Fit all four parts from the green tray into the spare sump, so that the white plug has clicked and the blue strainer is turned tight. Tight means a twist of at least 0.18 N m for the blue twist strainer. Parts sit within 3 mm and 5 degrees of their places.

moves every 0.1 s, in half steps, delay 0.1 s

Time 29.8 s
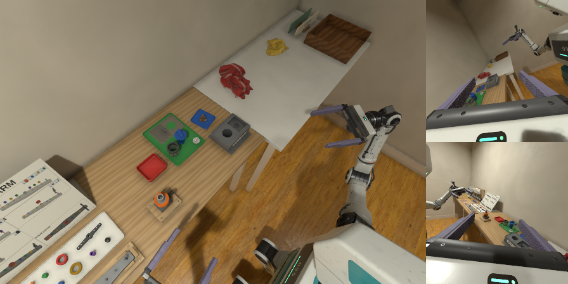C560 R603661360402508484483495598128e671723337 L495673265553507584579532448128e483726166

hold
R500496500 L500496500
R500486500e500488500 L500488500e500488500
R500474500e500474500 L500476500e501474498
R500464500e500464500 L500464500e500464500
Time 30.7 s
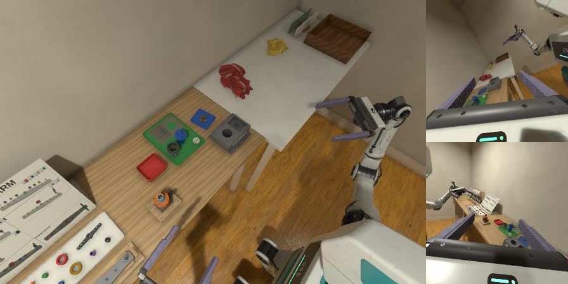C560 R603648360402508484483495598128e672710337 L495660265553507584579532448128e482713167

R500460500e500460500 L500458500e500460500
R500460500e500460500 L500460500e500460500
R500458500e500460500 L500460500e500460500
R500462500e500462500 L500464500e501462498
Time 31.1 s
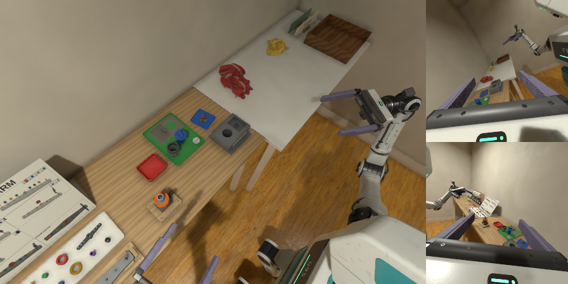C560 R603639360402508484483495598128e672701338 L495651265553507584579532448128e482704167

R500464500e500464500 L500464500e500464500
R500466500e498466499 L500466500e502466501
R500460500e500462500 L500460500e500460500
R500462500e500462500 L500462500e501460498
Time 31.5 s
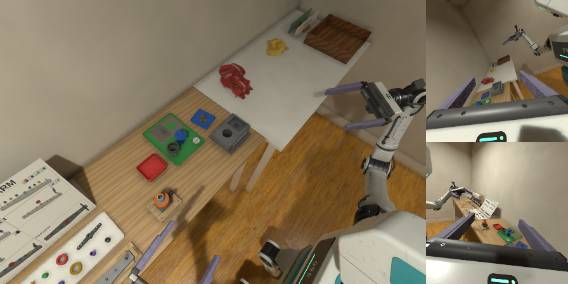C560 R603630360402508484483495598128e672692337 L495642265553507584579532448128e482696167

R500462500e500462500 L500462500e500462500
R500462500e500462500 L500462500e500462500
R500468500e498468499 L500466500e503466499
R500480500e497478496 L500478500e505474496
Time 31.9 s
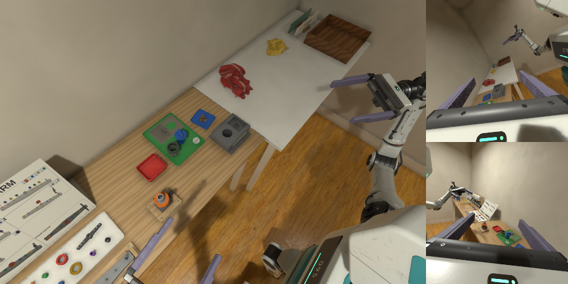C560 R603622360402508484483495598128e672684337 L495634265553507584579532448128e482687167

R500492500
hold
hold
hold
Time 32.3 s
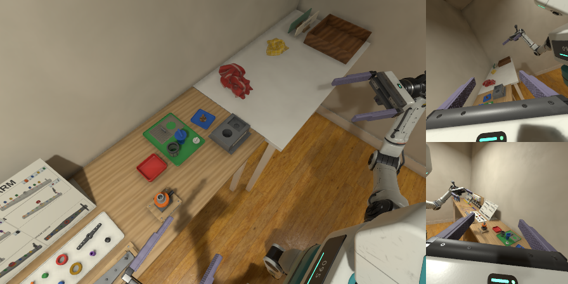C560 R603621360402508484483496598128e671683337 L495633265553507584579532448128e482686166

hold
B501500500
B507500503
B519500508
B532500513
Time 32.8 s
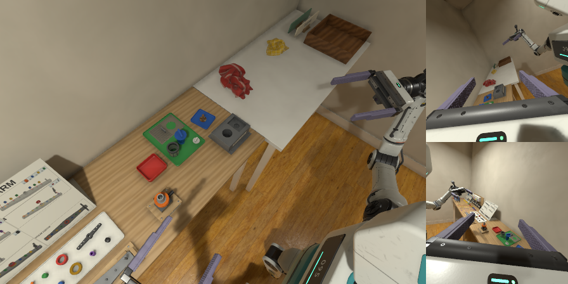C560 R600621361402508483482495598128e667683340 L492633266552507585579533449128e480686167

B544501518
B552501522
B558501524
R497500501 L498500499 B561501525
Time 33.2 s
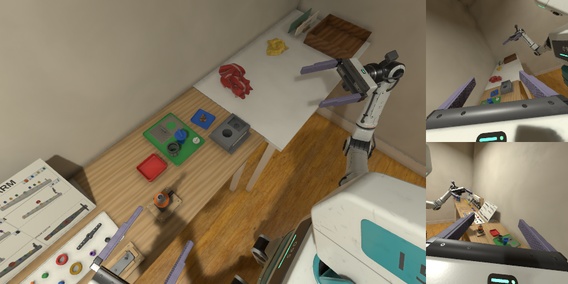C560 R573621376403508476476495597128e643683358 L472633274547507588583532454128e467686174

B560502525
B556502524
B550501521
B541500517
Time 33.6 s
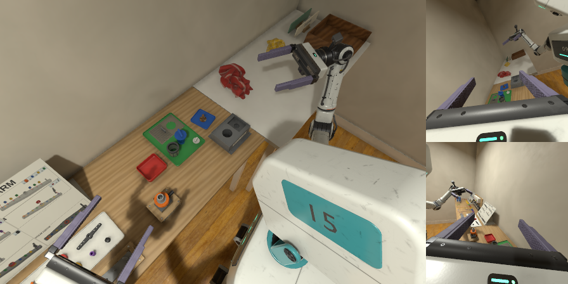C560 R545621388405508470469496595128e619683373 L451633279541507591585532459128e455686179

L503498502 B530500512
B517500507
R505498496
hold
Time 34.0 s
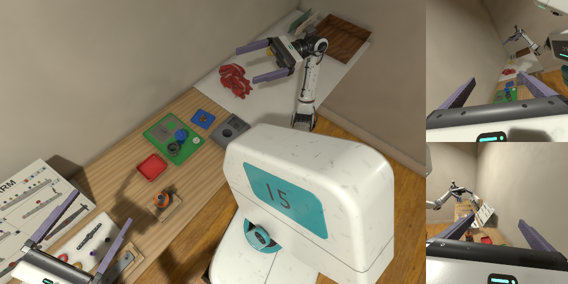C560 R531621394406508467466496594128e602683383 L440633282538507592587532462128e446686183

L504498498
hold
hold
hold
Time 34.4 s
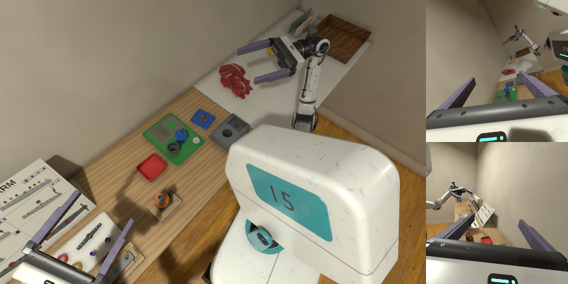C560 R532621393406508467466495594128e603683383 L441633282538507592587532462128e446686182

hold
R493518502502500501460
R483538502504500501460
R469566504510498500460
R456590504518498499500
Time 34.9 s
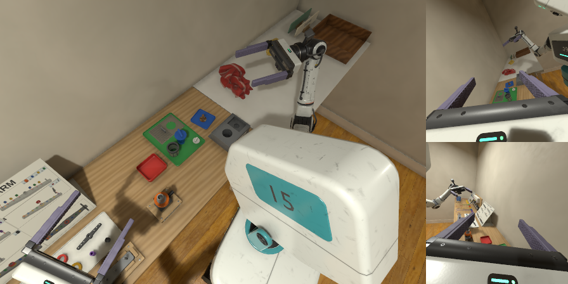C560 R529627394406508467466493594128e601689381 L441633282538507592587532462128e446686182

R449602500527496495500
R446604498533492488460
R442604496535488474460
R442606496537486466460
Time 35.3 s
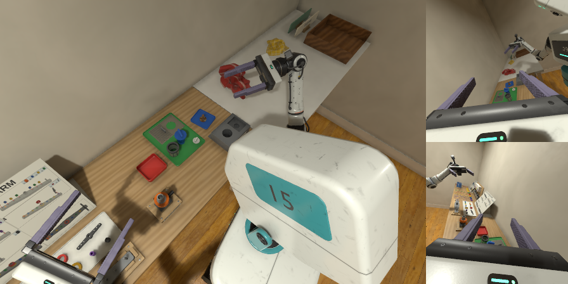C560 R517650394409521465461475589063e599696378 L441633282538507592587532462128e446686182

R444608494541484458470
R447602494540482455500
R460578496531486463500
R474552500523492474500
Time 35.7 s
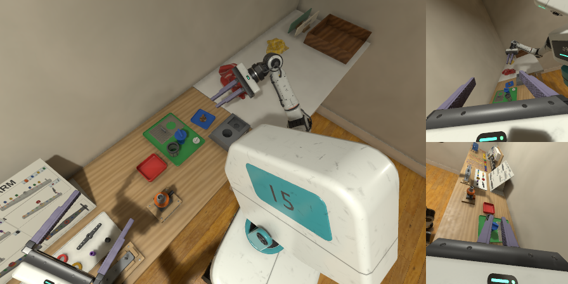C560 R506670392423554465443467575023e600686383 L441633282538507592587532462128e446686182

R480538500519494479500
R480536497518494481500e515424517
R478538498518492481500e508422516
R484536500518492481500e482456516
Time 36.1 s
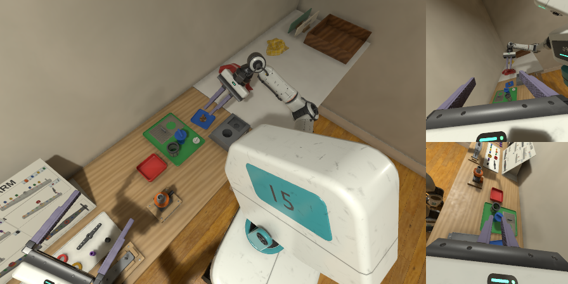C560 R500682392439574471431468564023e602667388 L441633282538507592587532462128e446686182

R486532502515494484500e462494516
R484530500515494484500e450522515
R484530500516492482500e440526514
R484530498515492481500
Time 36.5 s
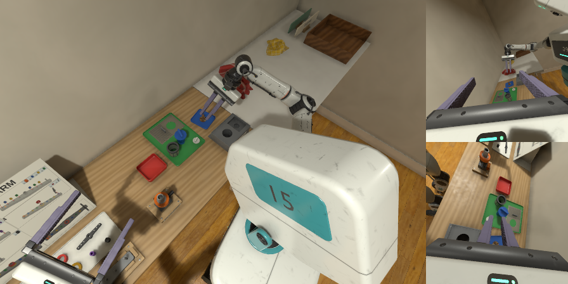C560 R497689392450583477424470557023e595668391 L441633282538507592587532462128e446686182

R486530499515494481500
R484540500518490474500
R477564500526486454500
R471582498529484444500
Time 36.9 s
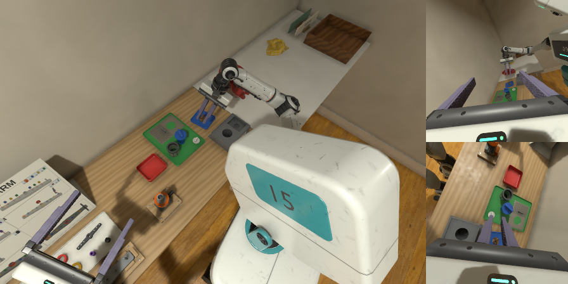C560 R494698392470595487414480546023e573674393 L441633282538507592587533462128e446686182

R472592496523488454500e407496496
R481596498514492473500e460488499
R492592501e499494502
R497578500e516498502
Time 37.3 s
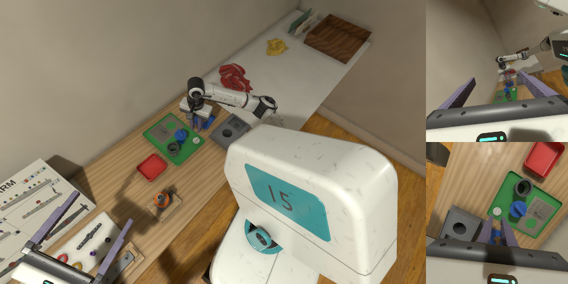C560 R488716391500600500407500537023e560673393 L441633282538507592587532462128e446686182

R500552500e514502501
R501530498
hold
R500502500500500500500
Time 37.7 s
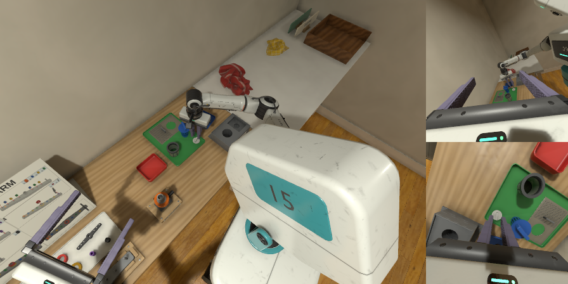C560 R488729391500600500407500537023e562674393 L441633282538507592587532462128e446686182

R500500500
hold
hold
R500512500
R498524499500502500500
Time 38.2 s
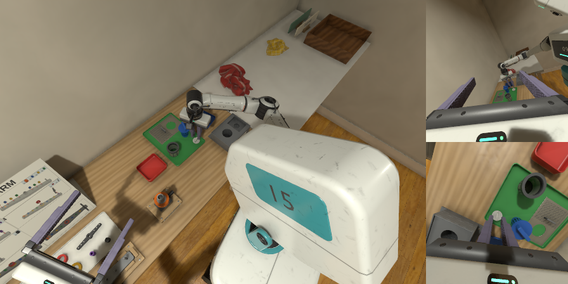C560 R488729391500600500407500537023e562674393 L441633282538507592587532462128e446686182

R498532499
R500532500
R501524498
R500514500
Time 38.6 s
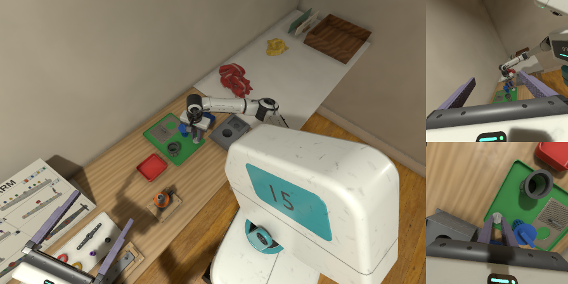C560 R488735391500600500408500538023e563676392 L441633282538507592587532462128e446686182

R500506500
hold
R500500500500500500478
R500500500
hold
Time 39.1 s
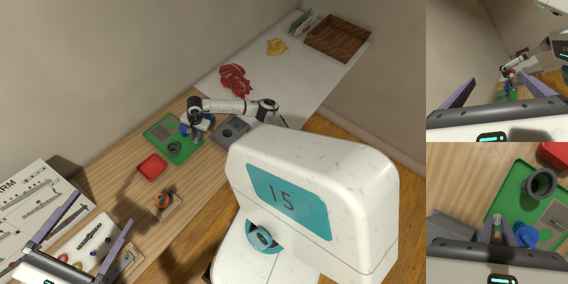C560 R488737391500600500408500538023e563677392 L441633282538507592587532462128e446686182

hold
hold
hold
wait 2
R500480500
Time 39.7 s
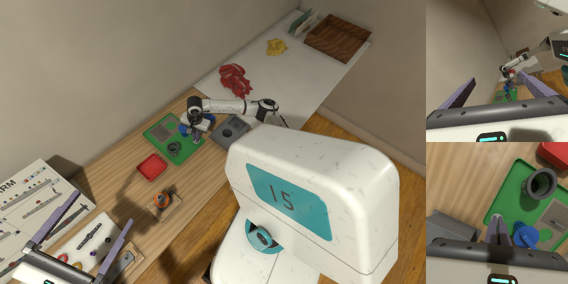C560 R488737391500600500408500538005e563677392 L441633282538507592587532462128e446686182

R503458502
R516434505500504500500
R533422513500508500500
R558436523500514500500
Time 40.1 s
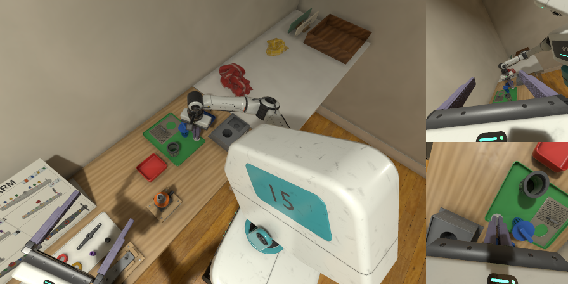C560 R490729392500600500408500539005e564673393 L441633282538507592587532462128e446686182

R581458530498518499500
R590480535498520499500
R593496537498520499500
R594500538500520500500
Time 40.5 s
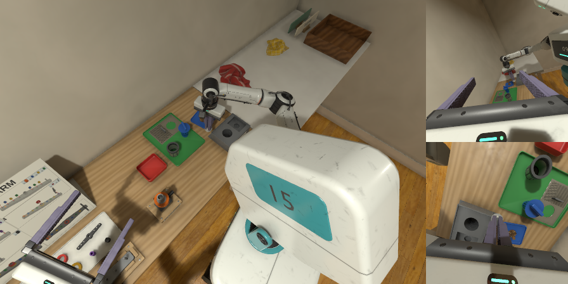C560 R506718398500600500414500551005e579667394 L441633282538507592587532462128e446686182

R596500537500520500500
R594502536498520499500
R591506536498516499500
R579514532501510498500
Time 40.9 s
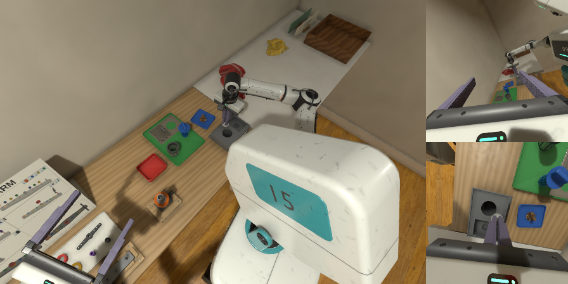C560 R529719407499600499424500565005e604656388 L441633282538507592587532462128e446686182

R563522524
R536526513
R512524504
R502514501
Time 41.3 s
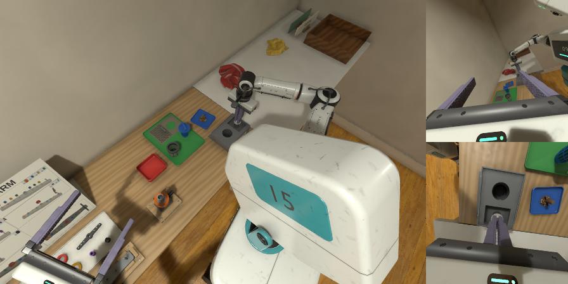C560 R541723412500600500426500567005e611651385 L441633282538507592587532462128e446686182

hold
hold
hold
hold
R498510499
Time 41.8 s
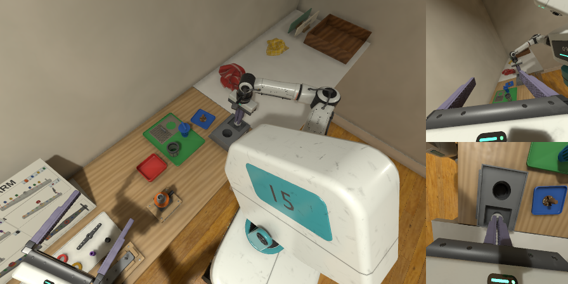C560 R541725412500600500426500567005e611651385 L441633282538507592587532462128e446686182

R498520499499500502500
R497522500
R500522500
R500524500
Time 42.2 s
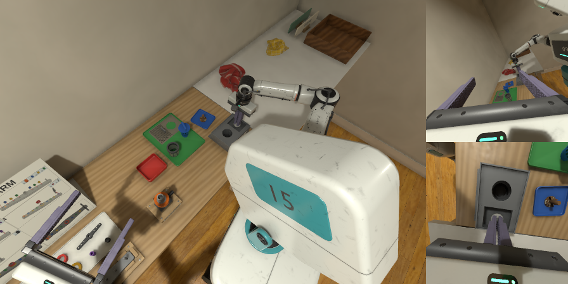C560 R541729412499600500426500567005e610652385 L441633282538507592587532462128e446686182

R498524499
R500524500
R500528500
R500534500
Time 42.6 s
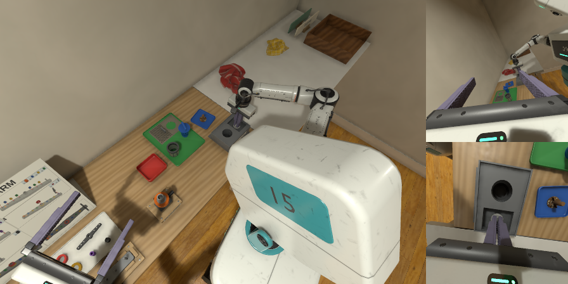C560 R540731411499600500426499567005e610652385 L441633281538507592587533462128e446686182

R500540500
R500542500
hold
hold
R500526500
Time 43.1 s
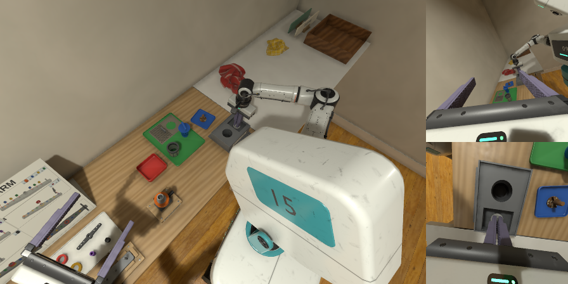C560 R540731411499600501426499567005e610652385 L441633281538506592587533462128e446686182

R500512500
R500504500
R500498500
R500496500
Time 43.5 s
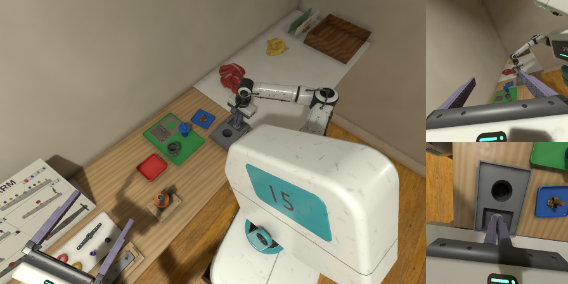C560 R540731411500600500426500567005e610652385 L441633282538507592587532462128e446686182

hold
hold
R500496500500500500517
hold
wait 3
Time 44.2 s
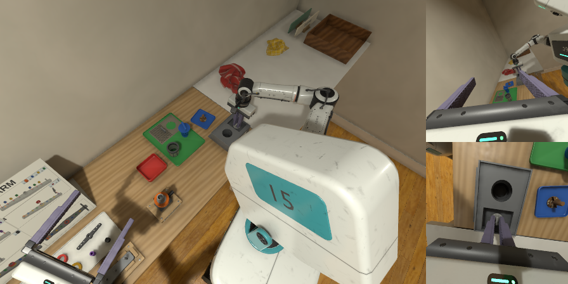C560 R540731411500600500426500567022e610652385 L441633282538507592587532462128e446686182

hold
R497490500
R496470499
R476450499500494500500
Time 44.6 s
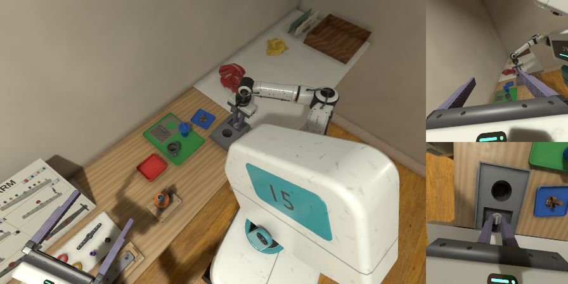C560 R540729412500600500426500567022e610652385 L441633282538507592587532462128e446686182

R442438496500484500500
R412442495502466501500
R392458494503444502500e403550536
R382474494504432501500e390544530
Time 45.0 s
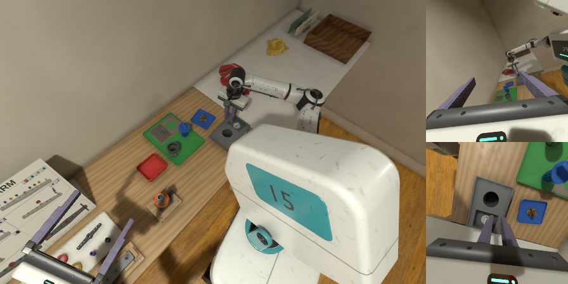C560 R522715410498600501411498545022e595661392 L441633282538507592587532462128e446686182

R378484493506428502500e383532523
R378492493506426502500
R378494493509424502500
R378498493509424502500
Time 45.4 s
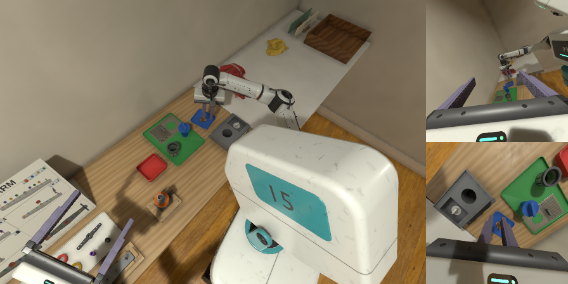C560 R495713409496600503401497489022e569666395 L441633282538507592587532462128e446686182

R378500493509426502500
R378502493509428502500
R377504495509432502500
R380514495507446501500
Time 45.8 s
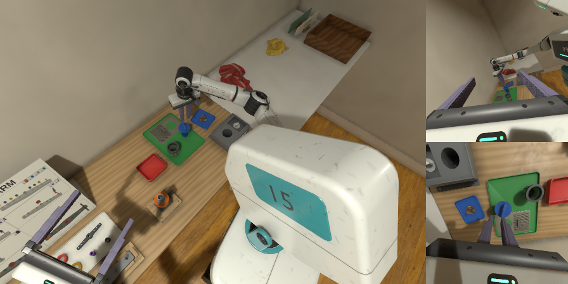C560 R468713407494600506421498438022e544665390 L441633282538507592587532462128e446686182

R382530494506466502500
R401550496503484502500
R430568498
R460570502
